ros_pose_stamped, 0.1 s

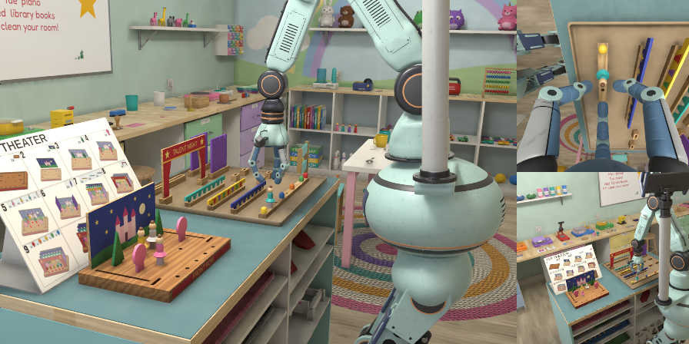R 346 46 104, 0 -1 -100, 87 -50 0, 36, tips 0 -26 146, 23 13 147, -22 13 146. Base. Camera -120 1361 476, 35 -90 -25, -93 -36 2
pose: {position: {x: 0.3461, y: 0.0455, z: 0.1037}, orientation: {x: 0.865, y: 0.502, z: -0.004, w: 0.003}}
gripper: {position: 0.0355}
thumb: {thumb_x: 0.0000, thumb_y: -0.0257, thumb_z: 0.1463}
index: {index_x: 0.0227, index_y: 0.0128, index_z: 0.1467}
middle: {middle_x: -0.0222, middle_y: 0.0127, middle_z: 0.1461}
base: {forward: 0.0000, left: 0.0000, turn_left: 0.000}

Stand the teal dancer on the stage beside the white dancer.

pose: {position: {x: 0.3454, y: 0.0449, z: 0.0906}, orientation: {x: 0.865, y: 0.502, z: 0.000, w: 0.002}}
gripper: {position: 0.0276}
thumb: {thumb_x: 0.0000, thumb_y: -0.0217, thumb_z: 0.1463}
index: {index_x: 0.0177, index_y: 0.0108, index_z: 0.1467}
middle: {middle_x: -0.0192, middle_y: 0.0107, middle_z: 0.1461}
